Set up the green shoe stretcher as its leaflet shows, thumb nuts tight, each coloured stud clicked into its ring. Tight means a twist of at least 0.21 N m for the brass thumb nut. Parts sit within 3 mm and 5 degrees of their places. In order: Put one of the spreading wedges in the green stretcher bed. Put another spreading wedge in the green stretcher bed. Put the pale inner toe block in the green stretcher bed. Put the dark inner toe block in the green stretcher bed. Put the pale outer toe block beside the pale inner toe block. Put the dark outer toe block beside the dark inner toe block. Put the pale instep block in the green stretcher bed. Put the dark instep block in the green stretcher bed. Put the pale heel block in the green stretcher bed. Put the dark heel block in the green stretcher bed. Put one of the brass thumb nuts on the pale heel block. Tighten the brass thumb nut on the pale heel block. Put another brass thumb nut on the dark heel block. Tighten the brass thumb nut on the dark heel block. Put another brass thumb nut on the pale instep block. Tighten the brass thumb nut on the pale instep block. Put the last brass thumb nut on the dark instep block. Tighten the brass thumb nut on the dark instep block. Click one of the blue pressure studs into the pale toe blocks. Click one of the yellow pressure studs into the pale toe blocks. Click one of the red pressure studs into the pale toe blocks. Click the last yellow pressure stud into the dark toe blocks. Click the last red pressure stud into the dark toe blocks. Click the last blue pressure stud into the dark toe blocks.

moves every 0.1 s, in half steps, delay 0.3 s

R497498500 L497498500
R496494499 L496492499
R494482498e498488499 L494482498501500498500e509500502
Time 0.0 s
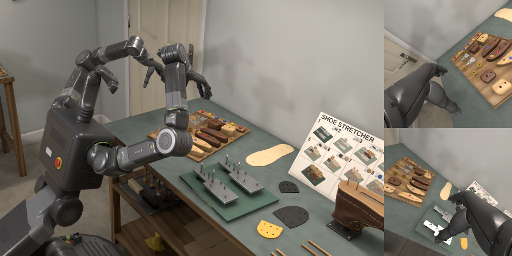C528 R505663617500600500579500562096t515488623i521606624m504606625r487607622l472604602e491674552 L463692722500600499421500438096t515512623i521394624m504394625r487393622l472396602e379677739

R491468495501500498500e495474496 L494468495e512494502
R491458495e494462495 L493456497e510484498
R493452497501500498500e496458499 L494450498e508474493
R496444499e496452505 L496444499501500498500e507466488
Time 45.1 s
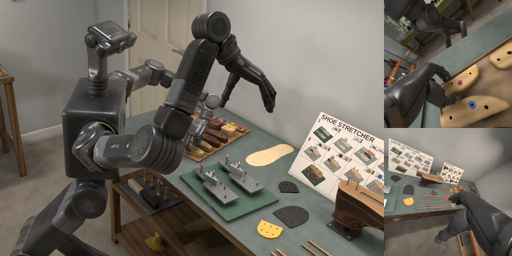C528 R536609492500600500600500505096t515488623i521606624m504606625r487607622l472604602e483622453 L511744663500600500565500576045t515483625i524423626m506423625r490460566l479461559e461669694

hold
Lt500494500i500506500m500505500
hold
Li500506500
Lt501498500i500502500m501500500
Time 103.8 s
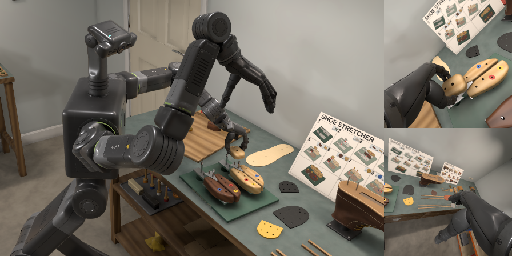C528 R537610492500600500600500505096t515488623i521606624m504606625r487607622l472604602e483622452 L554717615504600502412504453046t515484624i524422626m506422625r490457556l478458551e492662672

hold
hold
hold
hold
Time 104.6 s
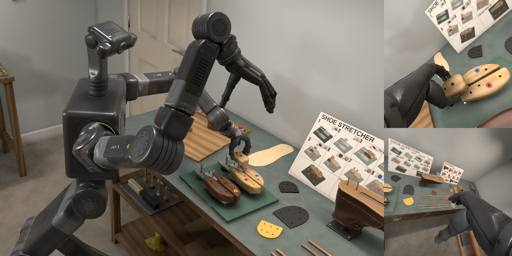C528 R537609492500600500600500505096t515488623i521606624m504606625r487607622l472604602e483622453 L557721612504600503417505444046t515484624i524422626m506422625r490457556l478458551e496665666

hold
L497498503497502500500
L495500506496502499500
L495502506496502499500
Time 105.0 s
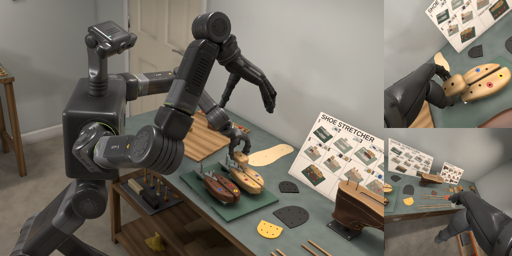C528 R536609492500600500600500505096t515488623i521606624m504606625r487607622l472604602e483622453 L556721613504600503417505444046t515484624i524422626m506422625r490457556l478458551e496665667

L496506505
L497506500
L497508500
L498510499
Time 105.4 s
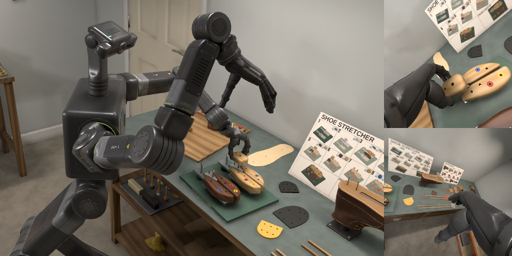C528 R536609492500600500600500505096t515488623i521606624m504606625r487607622l472604602e483622453 L556721613504600501417504445046t515484624i524422626m506422625r490457556l478458551e495665668

L499510502
L499510502
L499508502
L499510502
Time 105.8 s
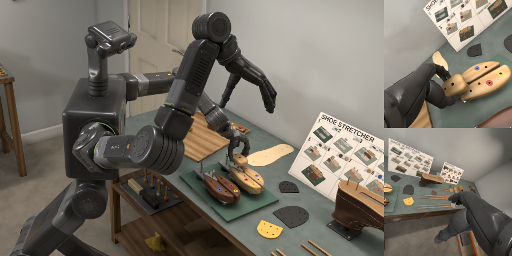C528 R537609492500600500600500505096t515488623i521606624m504606625r487607622l472604602e483622453 L556724613504600501416504445046t515484624i524422626m506422625r490457556l478458551e495666668

L497508500
hold
L497500500
hold
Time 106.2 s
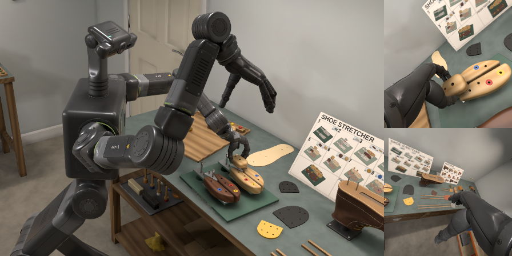C528 R536609492500600500600500505096t515488623i521606624m504606625r487607622l472604602e483622453 L556726613504600501416504445046t515484624i524422626m506422625r490457556l478458551e495667668

hold
L499502502
L499508502
L499510502
L499510502
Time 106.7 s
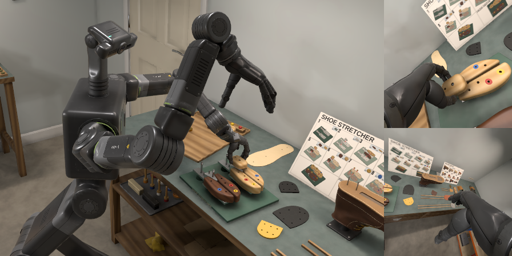C528 R536609492500600500600500505096t515488623i521606624m504606625r487607622l472604602e483622453 L556727613504600501416504445046t515484624i524422626m506422625r490457556l478458551e495668668

L497512500
L497514500
L497510500
hold
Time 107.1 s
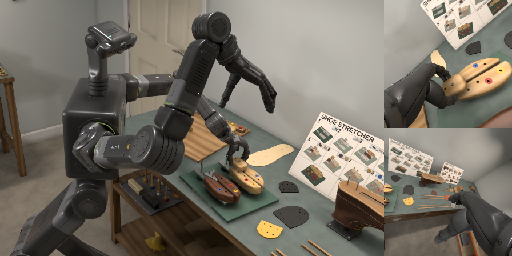C528 R536609492500600500600500505096t515488623i521606624m504606625r487607622l472604602e483622453 L556729613504600501417504445046t515484624i524422626m506422625r490457556l478458551e495669668

hold
Lt501480496i498511498m501510497
Lt500493499i499504499m500504499
Lt500501500i500499500m500499500
Lt500501500
Lt500501500i501498500m500498500
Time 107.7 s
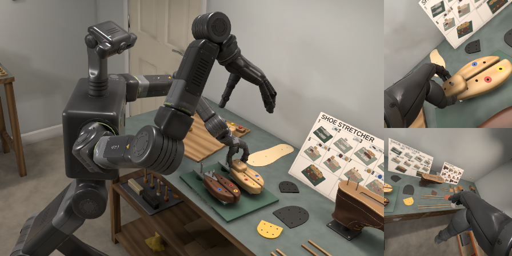C528 R536609492500600500600500505096t515488623i521606624m504606625r487607622l472604602e483622453 L556731613504600501417504445046t515484624i524422625m506422625r490457556l478458551e495670668

Lt500502500i500498500m500498500
Lt500506500i500494500m500494500r500501501l500501501
Li500495500r500501502l500500503
Lt500503500i500497500m500497500r500502506l500501503
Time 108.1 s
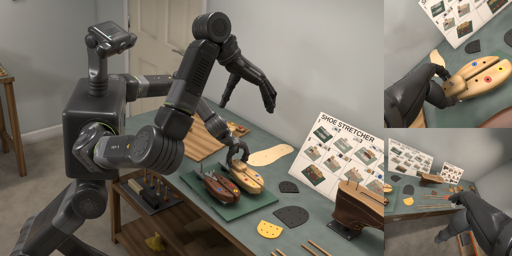C528 R537609492500600500600500505096t515488623i521606624m504606625r487607622l472604602e483622453 L556731613504600501417504445051t515486624i524421625m506421625r490457556l478458551e495670668

Lr500501504l501502506
L499492502r500503504l501501503
L499470502r500502503l500500503e500480503
L495444506r500501503l500500502e497466510
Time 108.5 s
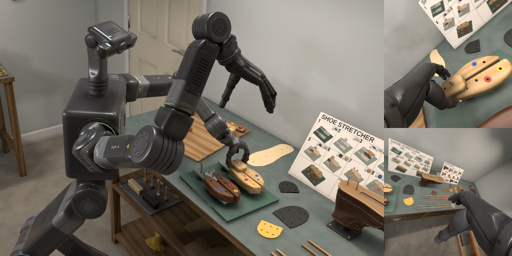C528 R536609492500600500600500505096t515488623i521606624m504606625r487607622l472604602e483622453 L556731613504600501416504445061t515491624i524415625m506415625r490459558l478459553e495670668

L478428531500498500500
L457432560500494500500
L436456589499492502500r500499501l501500501
L422482609499490502500r500499501
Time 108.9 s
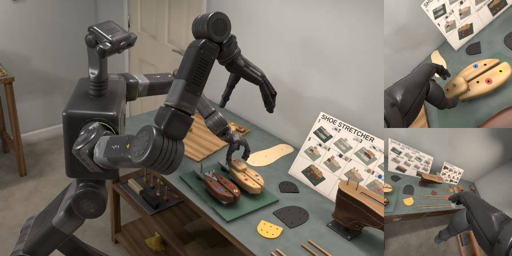C528 R537609492500600500600500505096t515488623i521606624m504606625r487607622l472604602e483622453 L556726613504600501416504445061t515491624i524415625m506415625r490461563l478460557e495667668

L417498616500490503500r500499501l500501501e395490585
L417498616500490503500r500500501l500501501e386486578
L418498614499490504500r500500501
L415500614499490504500
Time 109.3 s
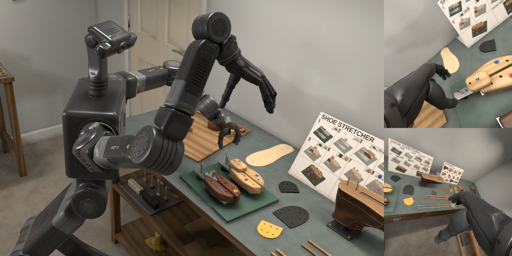C528 R536609492500600500600500505096t515488623i521606624m504606625r487607622l472604602e483622452 L545717629504600501419503441061t515491624i524415625m506415625r490460565l479460559e482663682

L415498614499490502500
L415498614499490502500
L418498614500490503500
L418500614500490503500
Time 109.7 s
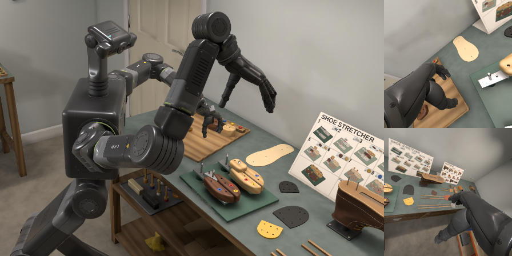C528 R536609492500600500600500505096t515488623i521606624m504606625r487607622l472604602e483622453 L528717652502600500423502436061t515491624i524415625m506415625r490460566l479461560e457661697

L418502614500490503500
L418508614500490503500e363492485
L421522611499490502500
L425540606499490502500
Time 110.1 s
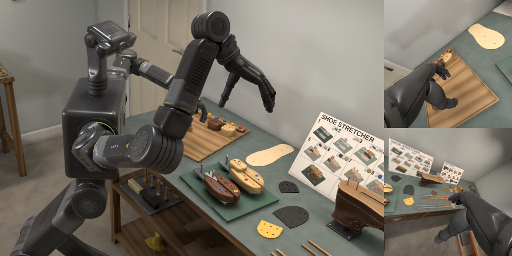C528 R536609492500600500600500505096t515488623i521606624m504606625r487607622l472604602e483622453 L512717675501600500428500431061t515491624i524415625m506415625r490460566l479461560e428659701

L436562589500492503500
L453576568502494501500
L472578541500496500500
L488566518
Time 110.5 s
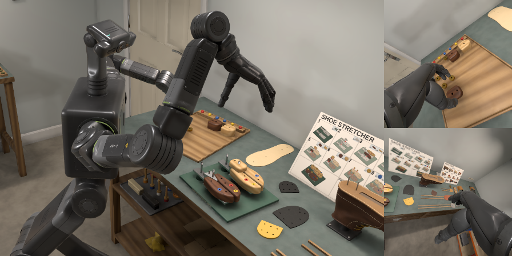C528 R536609492500600500600500505096t515488623i521606624m504606625r487607622l472604602e483622452 L496721697500600499433499426061t515491624i524415625m506415625r490460566l479461560e403657697

L497538503
L500514500
hold
hold
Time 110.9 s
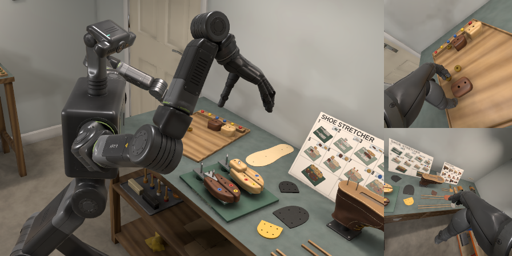C528 R536609493500600500600500505096t515488623i521606624m504606625r487607622l472604602e483622452 L488737707499600499435498424061t515491624i524415625m506415625r490460566l479461560e401656696

hold
hold
L504498498
L505498497
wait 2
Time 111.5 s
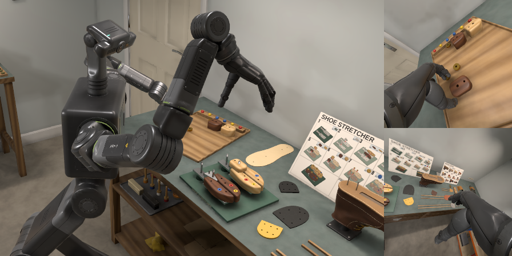C528 R536609493500600500600500505096t515488623i521606624m504606625r487607622l472604602e483622452 L488738707499600499435499424061t515491624i524415625m506415625r490460566l479461560e401656696

hold
L509504495500498500500
L518514491502494501500
L520524491502492501500e534512512
L516530493e531514510
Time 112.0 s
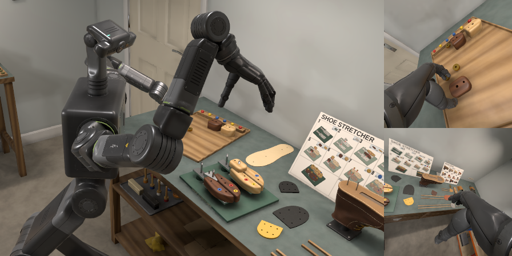C528 R536609493500600500600500505096t515488623i521606624m504606625r487607622l472604602e483622452 L489738707499600499435499424061t515491624i524415625m506415625r490460566l479461560e401656696

L511532496500496500500
L505530497
L501524498
L500520497
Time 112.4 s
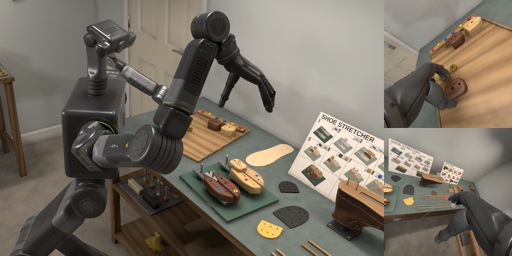C528 R536609492500600500600500505096t515488623i521606624m504606625r487607622l472604602e483622452 L492742706499600499438499421061t515491624i524415625m506415625r490460566l479461560e407658698

hold
L501504498
hold
hold
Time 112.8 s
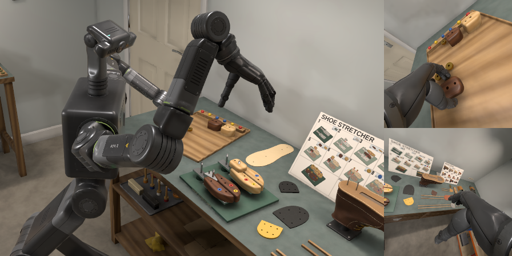C528 R536609493500600500600500505096t515488623i521606624m504606625r487607622l472604602e483622452 L492748705499600499439499421061t515491624i524415625m506415625r490460566l479461560e411659699

hold
Lt500495500i500505500m500505500
hold
Lt500495500i500505500m500505500
Lt500496500i500505500m500505500
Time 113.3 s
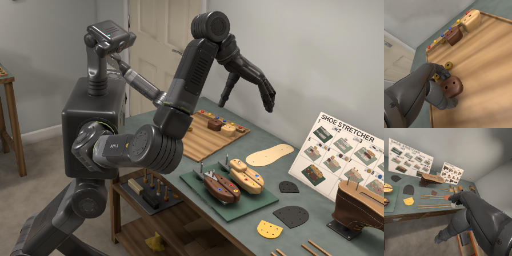C528 R536609493500600500600500505096t515488623i521606624m504606625r487607622l472604602e483622452 L493749705499600499439499421060t515491624i524416625m506415625r490460566l479461560e411659699

Lt500496500i500505500m500505500
Lt500501500i500502500m500501500
Lt501491499i499503499m500503499r500500499l500500499
Lt502480497i499508499m500507498r500500497l501500497
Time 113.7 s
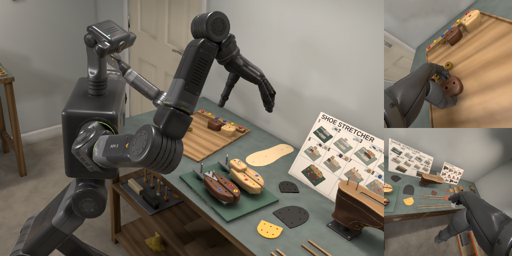C528 R536609493500600500600500505096t515488623i521606624m504606625r487607622l472604602e483622452 L493748705499600499439499421050t515486625i524422626m506422625r490460566l479461560e411659699

Lt502472494i499512498m500511497
Lt502474495m500512497r500500497
L501482498t501474494i499515497m499514496r500500497l501500497
L500456497500502500500
L502422491500508500500r500500497
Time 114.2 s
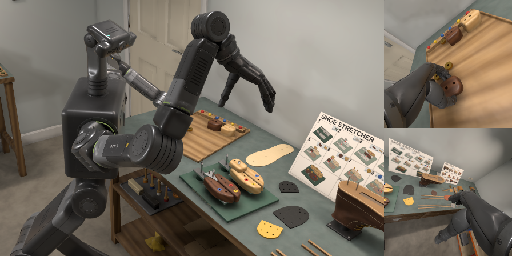C528 R536609493500600500600500505096t515488623i521606624m504606625r487607622l472604602e483622452 L493749705499600499439499421047t515484624i524422625m507422625r490460564l479461558e411659699

L507396482500516500500t502473494i499514498r500500497l500500498
L512386463500530500500e451496484
L518394443500548500500
L525416428500564500500m500513497r500499498l500499498
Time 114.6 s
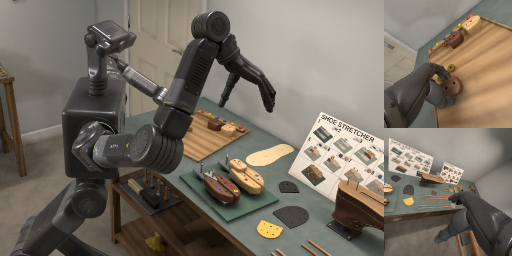C528 R536609493500600500600500505096t515488623i521606624m504606625r487607622l472604602e483622452 L493741705499600499437499422046t515484624i524423625m506423625r490460561l479461555e407658698

L528442420500570500500
L528468417500572500500
L528486417500574500500r499499499l500499499e521504506
L529494416500574500500
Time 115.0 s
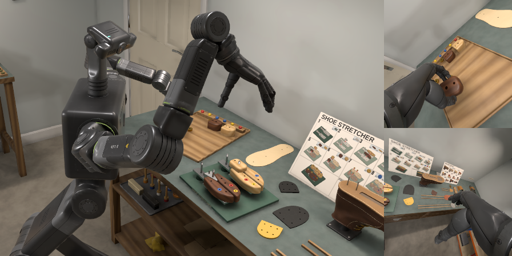C528 R536609492500600500600500505096t515488623i521606624m504606625r487607622l472604602e483622453 L497719693499600500414499449046t515484624i524423625m506423625r491460558l479460552e400656696

L529498416500574500500
L528500417499574502500t503473494r500498499l500499500
L527500419499574502500
L530498419500574500500
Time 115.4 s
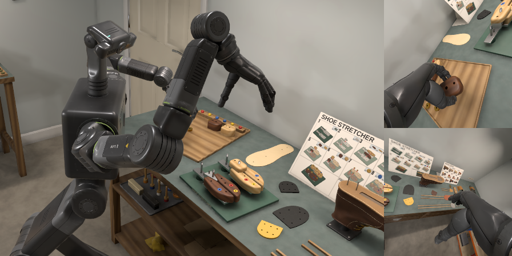C528 R536609492500600500600500505096t515488623i521606624m504606625r487607622l472604602e483622453 L501716679499600500400499491046t515484624i524423625m507423625r490459557l478459551e403656697

L528498417500574500500
L528500417500574500500
L528500417500574500500
L527498419500572500500
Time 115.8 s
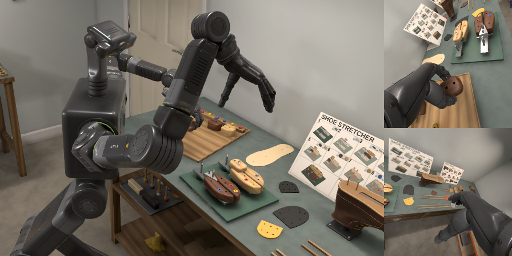C528 R536609492500600500600500505096t515488623i521606624m504606625r487607622l472604602e483622453 L507716662499600501409498541046t515484624i524423625m507423625r490457556l478458551e414657700

L527498419500572500500
L527498419500572500500e612510485
L528498417498574499500e617506476
L527498419498572499500
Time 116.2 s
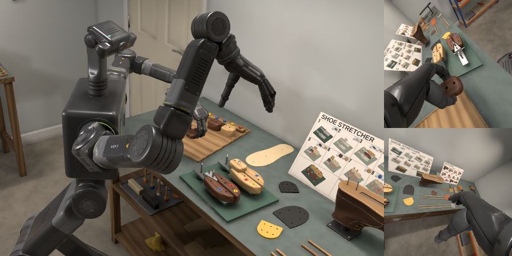C528 R536609492500600500600500505096t515488623i521606624m504606625r487607622l472604602e483622453 L513716644499600501445498583046t515484624i524423625m507423625r490457556l478458551e438660701

L525500418500574500500
L525498418500574500500
L525498418500572500500
L525498418500572500500e612508426
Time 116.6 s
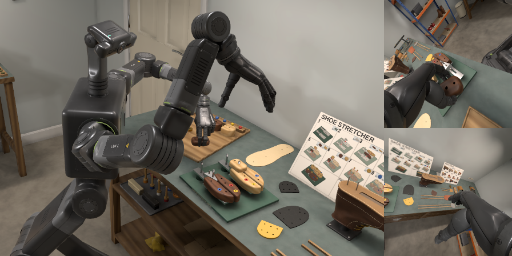C528 R536609492500600500600500505096t515488623i521606624m504606625r487607622l472604602e483622453 L519716628500600501492499600046t515484624i524423625m507423625r490457556l478458551e461662695

L525498418500572500500e608504415
L527498419500572500500e604500404
L526500420500570500500
L522508431500562500500
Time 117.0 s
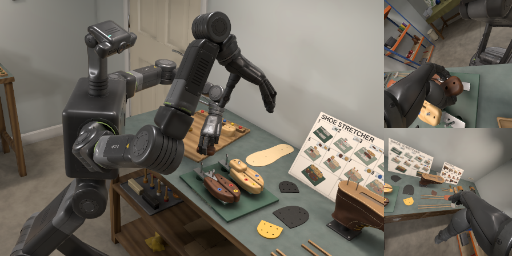C528 R536609492500600500600500505096t515488623i521606624m504606625r487607622l472604602e483622453 L524717613500600501536499593046t515484624i524423625m507423625r490457556l478458551e479664685

L514522447498548499500
L507526469500530497500
L502516488
hold
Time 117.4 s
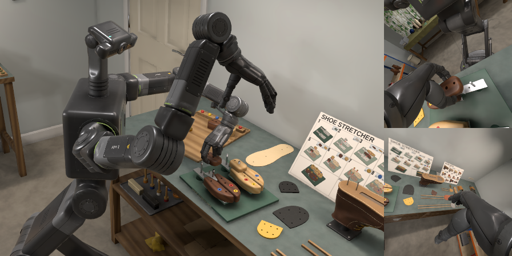C528 R537610492500600500600500505096t515488623i521606624m504606625r487607622l472604602e483622453 L530718596500600501578500563046t515484624i524423625m507423625r490457556l478458551e499666662

L497498503500500500500
L499498502
hold
hold
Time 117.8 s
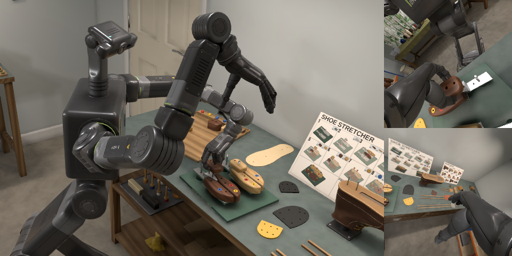C528 R536609492500600500600500505096t515488623i521606624m504606625r487607622l472604602e483622453 L530721593501600501583499556046t515484624i524423625m507423625r490457556l478458551e501667659

L496500502
L495502503497498500500
L495504503
L496506505
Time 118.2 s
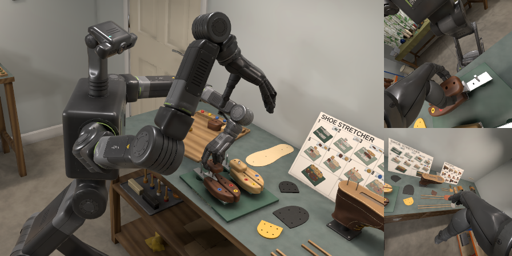C528 R537609492500600500600500505096t515488623i521606624m504606625r487607622l472604602e483622453 L530721593501600501583499555046t515484624i524423625m507423625r490457556l478458551e501667659

L497508503
L499508502
L499508502
L499510502
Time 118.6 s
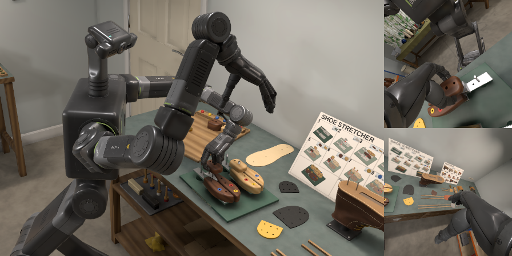C528 R536609492500600500600500505096t515488623i521606624m504606625r487607622l472604602e483622453 L530722593501600500583500556046t515484624i524423625m507423625r490457556l478458551e500668660

L499510502
L497510500
L497510500
L497508500
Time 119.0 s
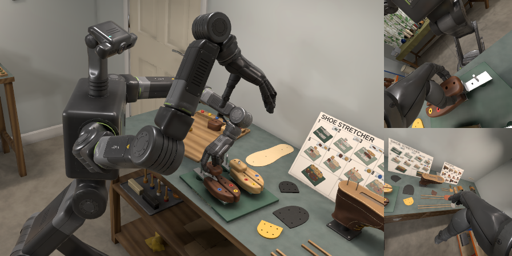C528 R537609492500600500600500505096t515488623i521606624m504606625r487607622l472604602e483622453 L530724593501600500583500556046t515484624i524423625m507423625r490457556l478458551e500669660

L499504502
hold
hold
hold
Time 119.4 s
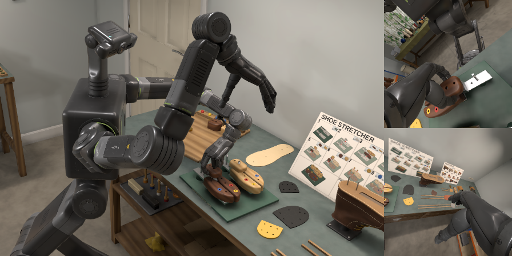C528 R536609492500600500600500505096t515488623i521606624m504606625r487607622l472604602e483622453 L530727593501600500583500556046t515484624i524423625m507423625r490457556l478458551e500670659

hold
hold
L495498503
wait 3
L497502503
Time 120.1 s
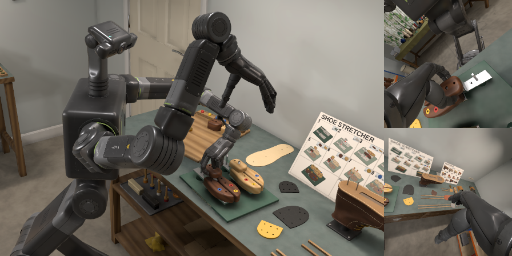C528 R536609492500600500600500505096t515488623i521606624m504606625r487607622l472604602e483622453 L530727594501600500583500556046t515484624i524423625m507423625r490457556l478458551e500671660

L497506503e501496498
L497510503
L499512502
L497516500
L496514502
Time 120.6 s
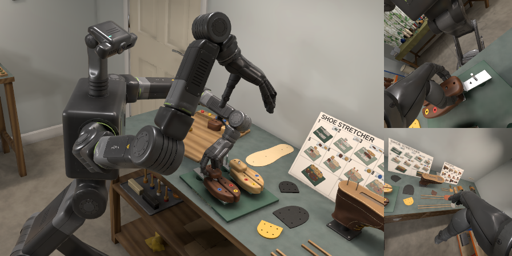C528 R536609492500600500600500505096t515488623i521606624m504606625r487607622l472604602e483622453 L530728594501600500583500556046t515484624i524423625m507423625r490457556l478458551e500670660

L497508503
hold
hold
hold
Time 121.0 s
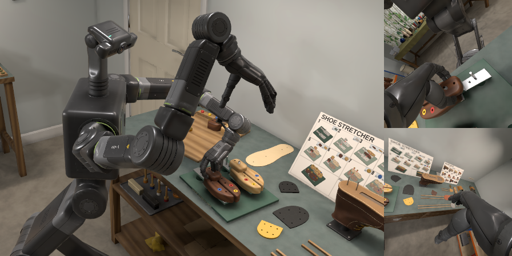C528 R537609492500600500600500505096t515488623i521606624m504606625r487607622l472604602e483622452 L529731594501600500583500556046t515484624i524423625m507423625r490457556l478458551e500672659

Lt502486498i499507499m500507498
Lt501500500i500500501m500501500
Lt500501500i500499500m500499500
Lt500501500i500498500m500498500
Lt500501500i500498499m500498500
Lt500502500i500497500m500497500
Lt500508500i500493500m500492500r500500503l501502502
Lt500507500m500493500r500501504l501502503
Lt500504500r500502507l501502506
